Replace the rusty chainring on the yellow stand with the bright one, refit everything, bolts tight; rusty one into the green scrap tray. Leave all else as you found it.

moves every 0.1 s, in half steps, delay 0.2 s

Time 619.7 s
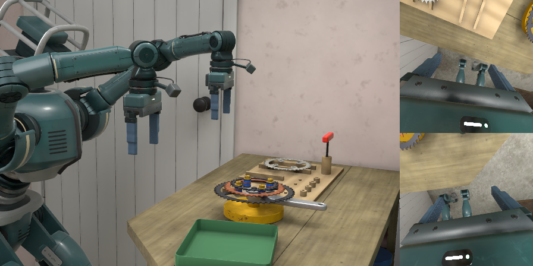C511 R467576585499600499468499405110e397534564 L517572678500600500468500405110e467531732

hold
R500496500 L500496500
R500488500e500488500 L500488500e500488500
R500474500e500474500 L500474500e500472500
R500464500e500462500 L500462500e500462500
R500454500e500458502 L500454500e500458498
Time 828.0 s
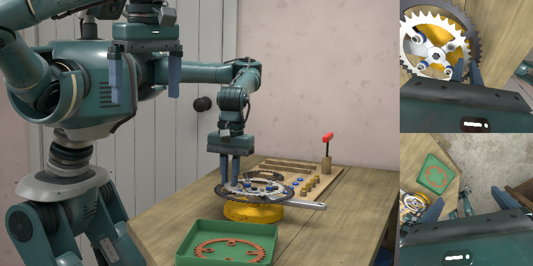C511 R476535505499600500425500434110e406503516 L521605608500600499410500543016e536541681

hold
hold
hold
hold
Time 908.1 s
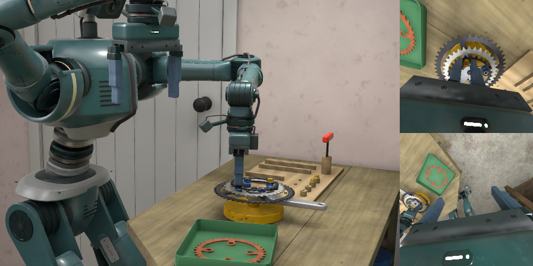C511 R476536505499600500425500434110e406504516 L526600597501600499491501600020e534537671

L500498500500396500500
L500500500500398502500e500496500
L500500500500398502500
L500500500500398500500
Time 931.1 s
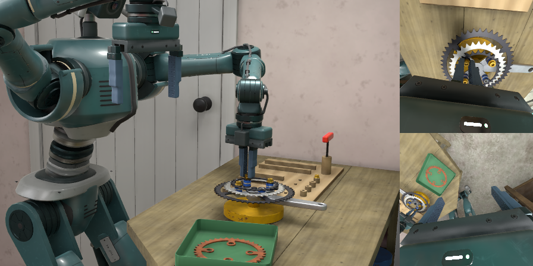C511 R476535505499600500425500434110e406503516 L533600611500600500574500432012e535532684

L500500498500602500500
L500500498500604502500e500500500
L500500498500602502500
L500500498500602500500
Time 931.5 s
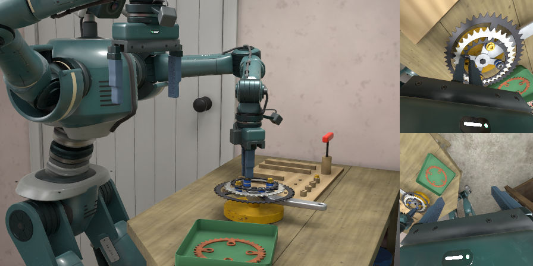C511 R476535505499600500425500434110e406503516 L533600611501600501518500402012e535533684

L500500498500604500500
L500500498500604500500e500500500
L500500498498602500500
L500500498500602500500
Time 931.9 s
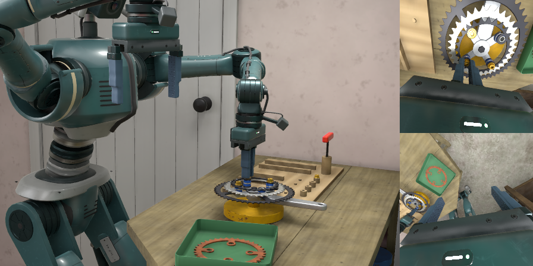C511 R476535505499600500425500434110e406503516 L533600611500600501436501424012e536533684

L500500498500602500500
L500500498500602502500e500500500
L500500498500602502500
L500500498498602500500
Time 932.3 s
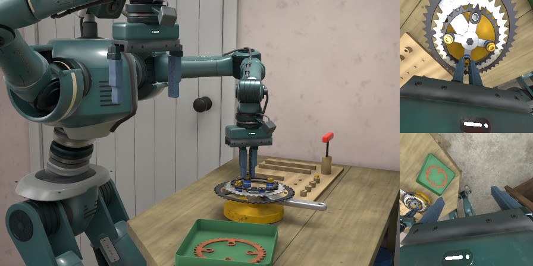C511 R476535505499600500425500434110e406503516 L533600611500600501400500490012e536534685

L500500498498604500500e500500500
L500500498500604500500
L500500498500602500500
L500500498500602500500
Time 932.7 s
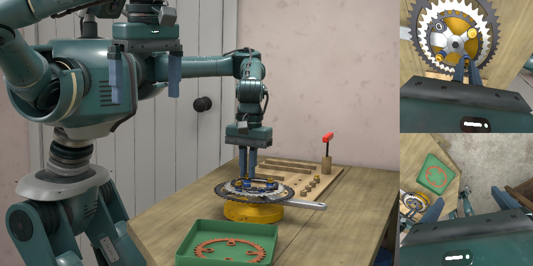C511 R476535505499600500425500434110e406503516 L532600611500600501423500563012e536534685

L500500498498602500500e500500500
L500500498500602502500
L500500498500602502500
L500500498498602500500e500502500
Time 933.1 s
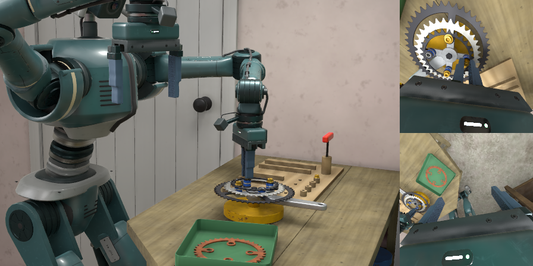C511 R476535505499600500425500434110e406502516 L532600611500600501489499599012e536535685

L500498498498602500500
L500498498498602500500
L500498498498602500500e500500500
L500498498500600500500
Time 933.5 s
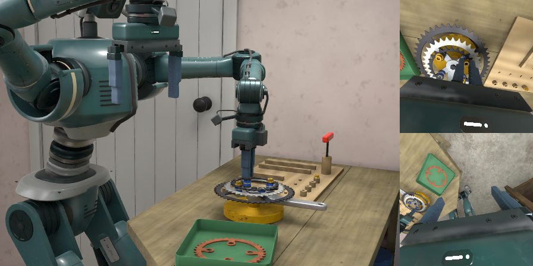C511 R476535505499600500425500434110e406503516 L533600611500600501562499579012e536536685

L500498498500592500500
L500498498500570502500
L500498498498546502510
L500498498498522500508
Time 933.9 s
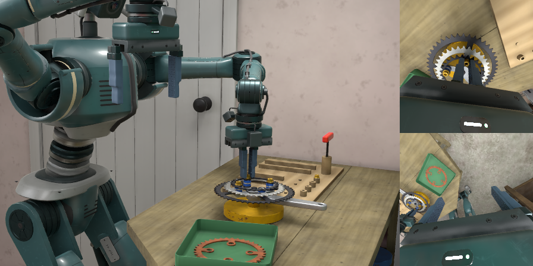C511 R476535505499600500425500434110e406502516 L533600611500600501597500524012e536536685

hold
hold
L500502502500498500500
L500502502500486500500e500492502
L500500500500468500500
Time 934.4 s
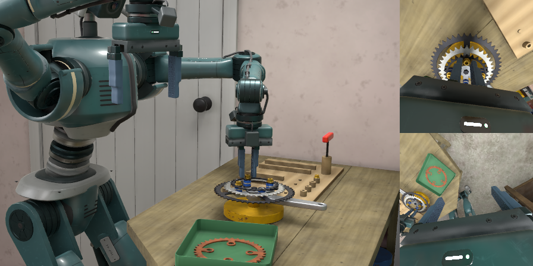C511 R476535505499600500425500434110e406502516 L533600611500600500599500514020e536536685

L500498498500440500500
L500500500500416500500
L500500500500404500500e500500500
L500500500500400500500
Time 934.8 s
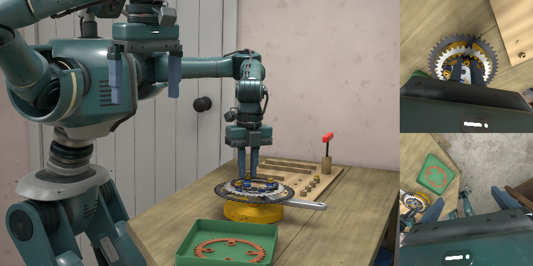C511 R476535505499600500425500434110e406502516 L533600611500600500592500539020e536536685

L500500500500398500500e500492502
L500500500500398500500
L500498500500398500500
L500500500500398500500
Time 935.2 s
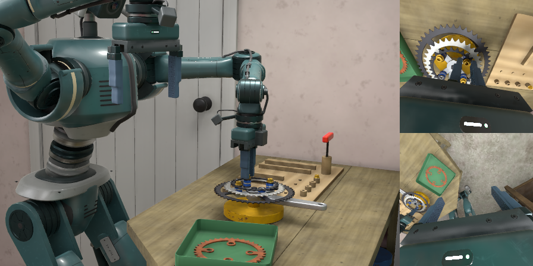C511 R476535505499600500425500434110e406502516 L533600611500600500532500595020e536535685

L500500500500398500500e500498500
L500500500500398500500
L500500500500398500500e500496500
L500502500500398500500
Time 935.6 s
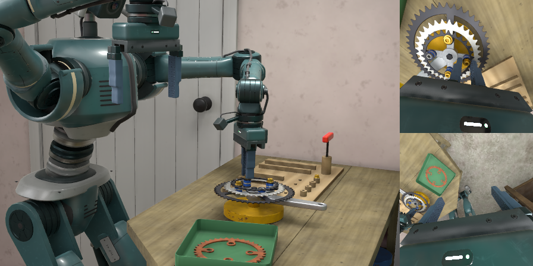C511 R476535505499600500425500433110e406502516 L533600611500600500456500590020e536535685

L500500500500398500500e500496500
L500500500500396500500
L500500500500396500500e499494496
L500500500500398500500
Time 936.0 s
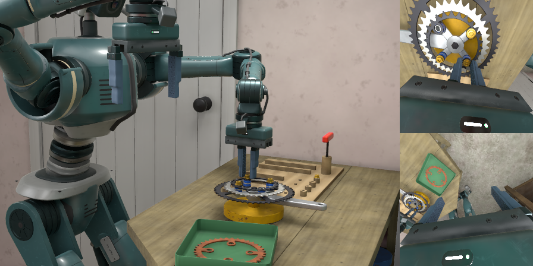C511 R476535505499600500425500433110e405502516 L533600611500600500406500533020e536534685

L500498500500398500500
L500498500500398500500
L500502502500398500500e500492500
L500500500500398500500
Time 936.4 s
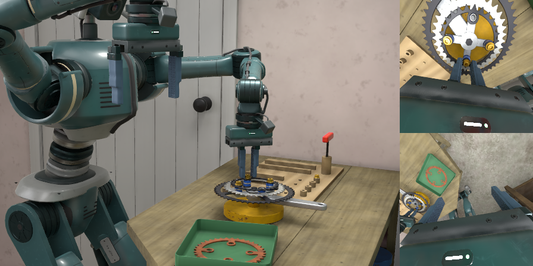C511 R476535505499600500425500434110e406503516 L533600611501600500406501466020e536534685

L500500500500398500500
L500502500500398500500
L500500500500398500500e500496502
L500500500500398500500
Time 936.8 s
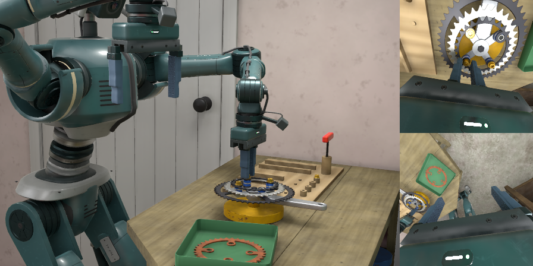C511 R476535505499600500425500434110e406502516 L533600611500600501456501410020e536533684

L500500500500398500500
L500500500500398500500e500494502
L500500500500400500500
L500500500500408500500
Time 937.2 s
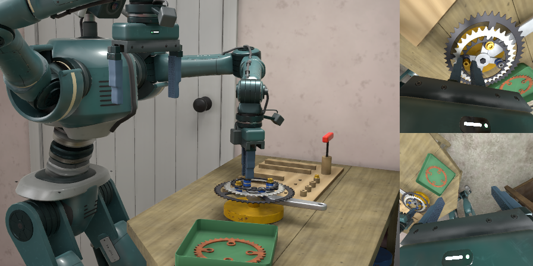C511 R476535505499600500425500434110e406502516 L533600611500600501541501409020e535532684

L500500500500430500500
L500500500500456498500e500494502
L500500500500478498500
hold
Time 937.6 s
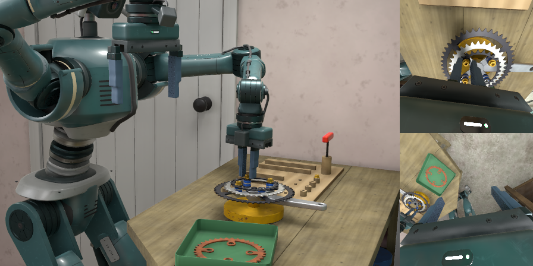C511 R476535505499600500425500434110e406502516 L533600611500600500586500448020e535532684

hold
L500500500500502500480
hold
hold
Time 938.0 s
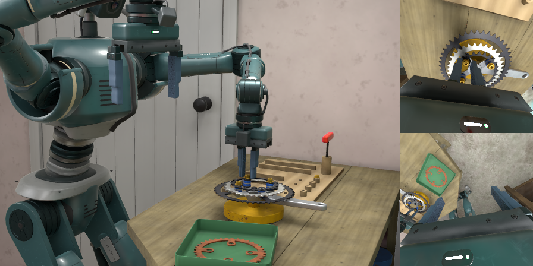C511 R476535505499600500425500434110e406502516 L533600611501600500589500454020e535532684

hold
L500500500500502500500
L500500500500514500500
L500500500500532500500
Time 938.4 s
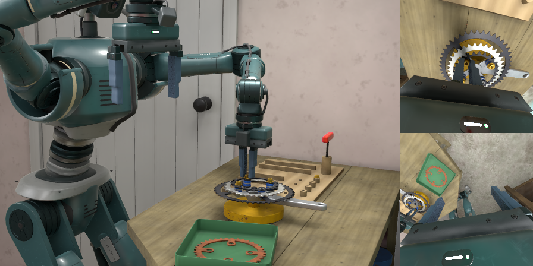C511 R476535505499600500425500434110e406502516 L533600611500600501588500453012e535532684

L500500500500560500500
L500500500500584502500e500502500
L500500498500596502500
L500500498500600500500
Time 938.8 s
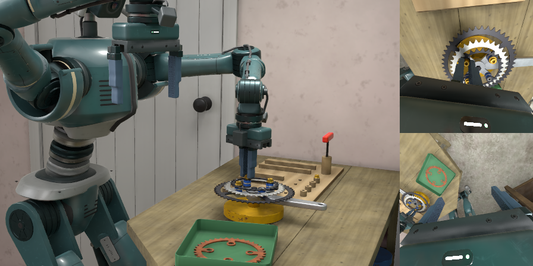C511 R476535505499600500425500434110e406502516 L532600611500600500560500420012e535532684

L500500498500602500500e500500500
L500500500500602500500
L500500498500602500500
L500500498500602502500e500500500
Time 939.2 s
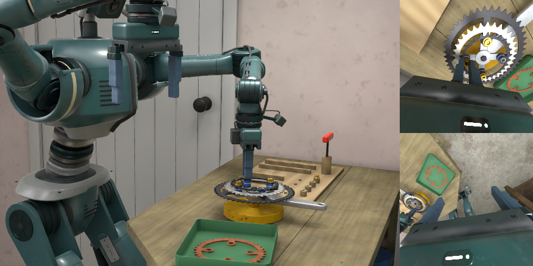C511 R476535505499600500425500434110e406503516 L532600611501600500488500401012e535533685

L500500498500602502500
L500500498500604500500
L500500498500604500500
L500500498500602500500e500500500
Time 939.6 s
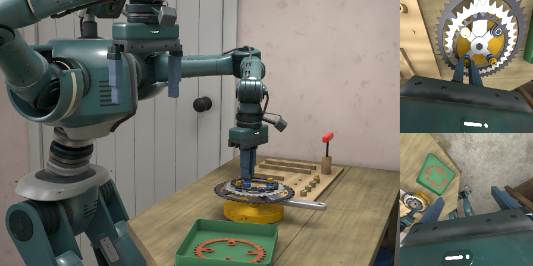C511 R476535505499600500425500434110e406503516 L532600611500600501422500438012e536534685

L500500498498602500500
L500500498498602500500
L500500498500602500500e500500500
L500500498500602500500
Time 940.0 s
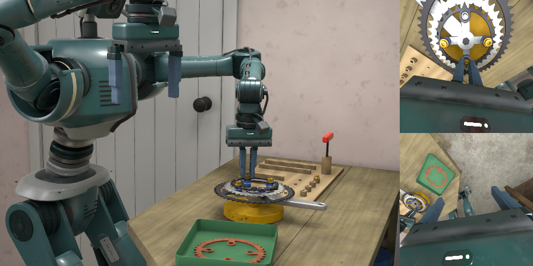C511 R476535505499600500425500434110e406503516 L533600611500600500401500510012e536535685

L500500498500604500500
L500500498500604502500e500500500
L500500498500602502500
L500500498500602500500
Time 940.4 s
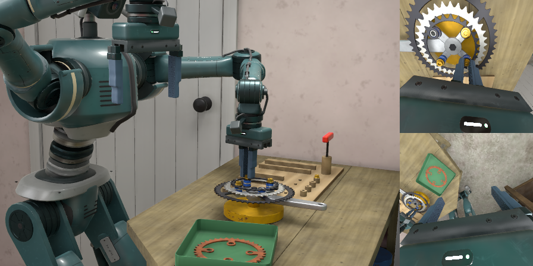C511 R476535505499600500425500434110e406503516 L533600611500600500437500578012e536535685

L500500498500602500500
L500500498500602500500e500498500
L500500498500602500500
L500500498500604500500
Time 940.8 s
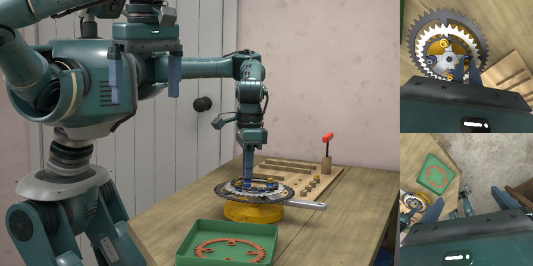C511 R476535505499600500425500433110e406502516 L533600611500600500509500600012e536535685

L500500498500604500500e500500500
L500500498500602502500
L500500498500598502500
L500500498500592500500
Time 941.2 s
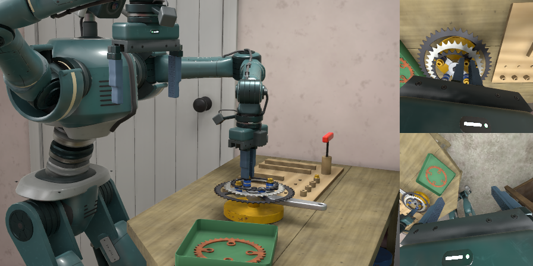C511 R476535505499600500425500434110e406502516 L533600611500600500570499571012e536535685

L500500498498570500500e500494502
L500500498498546500510
L500500498500522500508
L500500500500506500500
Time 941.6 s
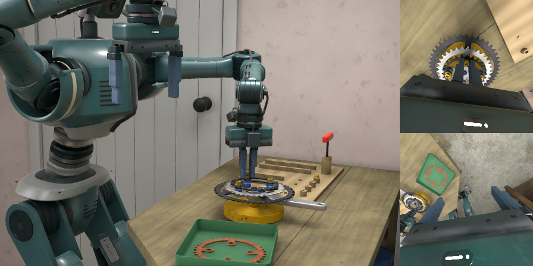C511 R476535505499600500425500434110e406503516 L533600611500600500599500516014e536535685

hold
L500500500500498500500
L500500500500486500500
L500500500500468500500
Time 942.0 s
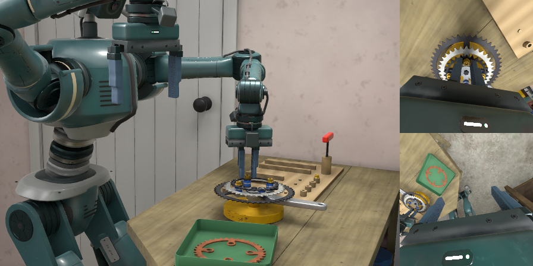C511 R476535505499600500425500434110e406503516 L533600611500600500599500514020e536535685

L500500500500440500500
L500500500500416500500
L500500500500404500500
L502500500500398500500e500492502
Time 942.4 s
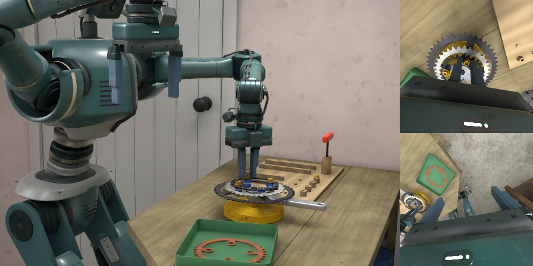C511 R476535505499600500425500434110e406503516 L533600611500600500585500553020e536536685

L502500500500398500500
L500500500500398500500
L498502500500398500500
L500500500500398500500e500498500
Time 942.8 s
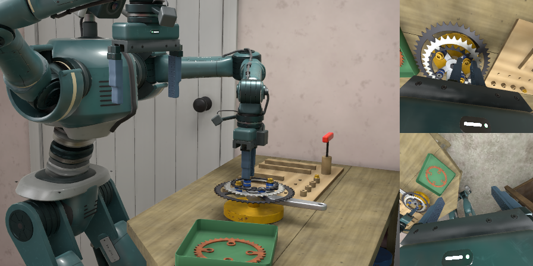C511 R476535505499600500425500434110e406503516 L533600611500600500523500597020e536535685

L500500500500398500500
L500500500500396500500
L500500502502396500500e500496500
L500500500502398500500
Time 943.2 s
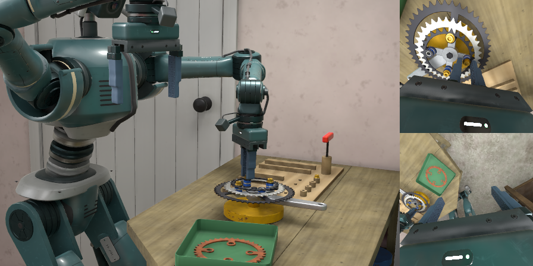C511 R476535505499600500425500434110e406502516 L533600611500600500448500585020e536536685

L500500498500398500500e500496500
L500500500500398500500
L500498502500398500500e500496502
L500500500500398500500
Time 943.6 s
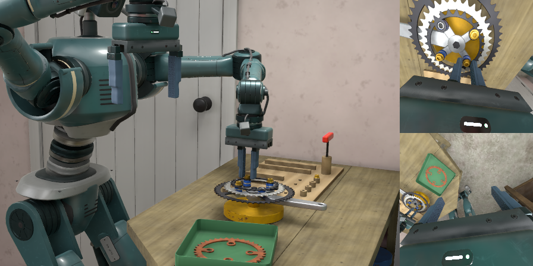C511 R476535505499600500425500434110e405502516 L533600611500600500403500524020e536535685

L500500500500398500500e499492496
L500500500500398500500
L500500500500398500500
L500500500500398500500
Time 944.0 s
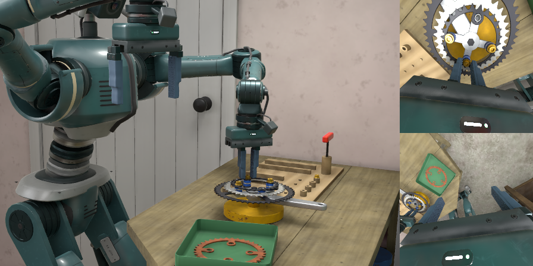C511 R476536505499600500425500434110e406503516 L533600611500600500409500458020e536534685

L500500500500398500500e500494500
L500500500500396500500
L500500500500396500500
L500502500500398500500
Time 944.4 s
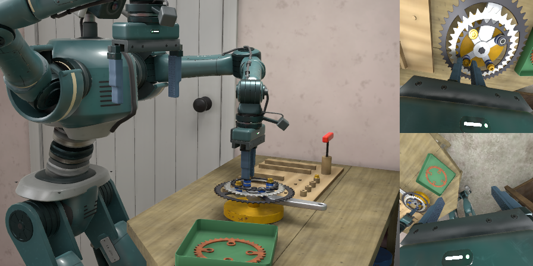C511 R476535505499600500425500434110e406502516 L533600611500600500474500403020e536533685

L500500500500398500500e499492496
L500500500500398500500
L500498500500402500500
L500498500500408500500
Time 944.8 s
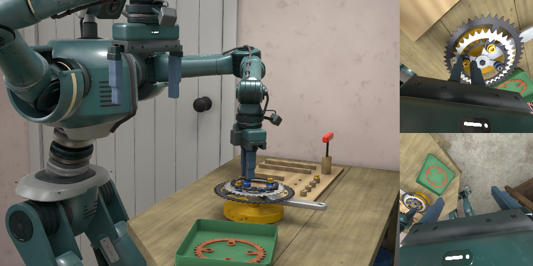C511 R476536505499600500425500434110e406503516 L533600611500600500541500409020e535533684

L500500500500430500500
L500500500500454500500
L500500500500478500500
L500500500500494500500
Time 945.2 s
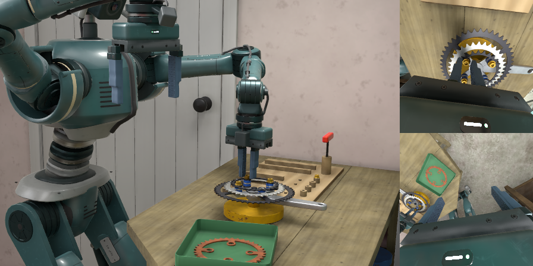C511 R476535505499600500425500434110e406503516 L533600611500600500585500448020e535532684

hold
hold
L500500500500500500480
Le500494500
hold
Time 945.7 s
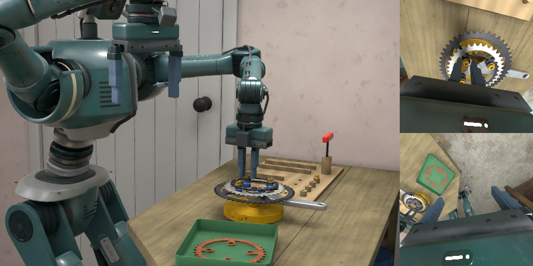C511 R476535505499600500425500434110e406503516 L533600611500600500589500453018e535533684

hold
L502500500500508500500
L500500500500522500500
L500500500500546500500
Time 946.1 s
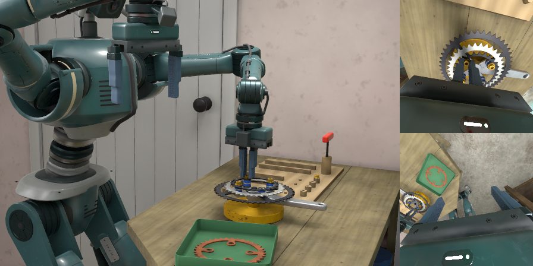C511 R476535505499600500425500434110e406503516 L532600611500600500587500451012e535532684

L500500500500574500500
L502500500500592500500e500498500
L502500500500598500500
L502500500500600500500
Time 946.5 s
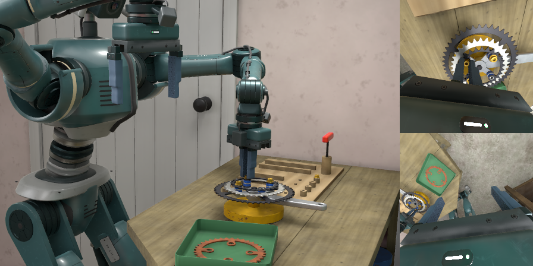C511 R476535505499600500425500434110e406503516 L532600611500600500560500420012e535533684

L502500498500602500500
L502500498498602500500e500498502
L502500498498602500500
L502500498500602500500
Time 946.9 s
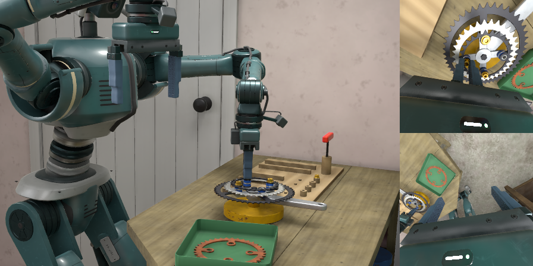C511 R476535505499600500425500434110e406502516 L532600611500600501488501401012e536534684

L502500498500602500500
L500500498500602500500e500500500
L500500498500602500500
L500500498500604500500
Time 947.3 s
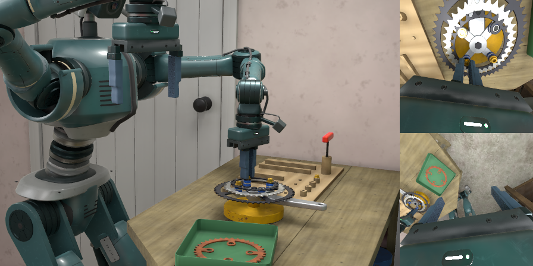C511 R476535505499600500425500434110e406503516 L532600611500600501422501437012e536534685

L500500498500604502500e500500500
L500500498500602502500
L500500498500602500500
L500500498500602500500e500500500
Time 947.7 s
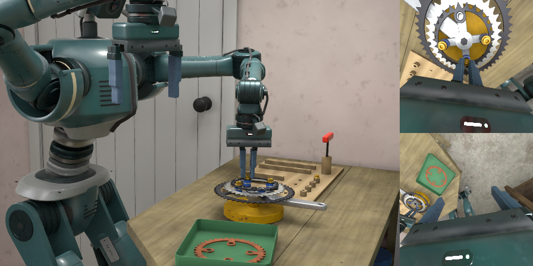C511 R476535505499600500425500434110e406503516 L533600611500600501402500520012e536534685

L500500498500602502500
L500500498500602502500
L500500498500602500500e500500500
L500500498500604500500
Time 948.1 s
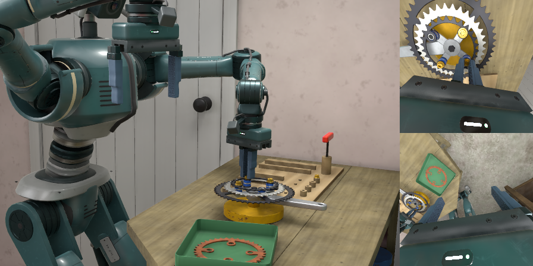C511 R476535505499600500425500434110e406503516 L533600611500600501444500583012e536535685

L500500498500604500500
L500500498500602500500e500500500
L500500498500602502500
L500500498500602502500
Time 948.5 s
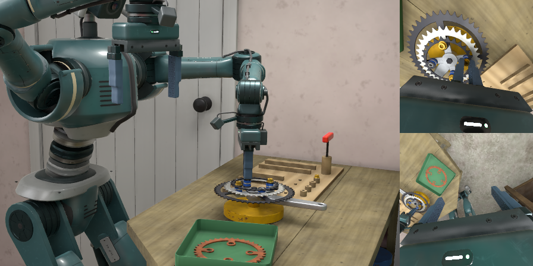C511 R476535505499600500425500434110e406503516 L533600611501600500518499598012e536535685

L500500498500602500500e500500500
L500500498498600500500
L500500498498598500500
L500500500498582500500e500500500
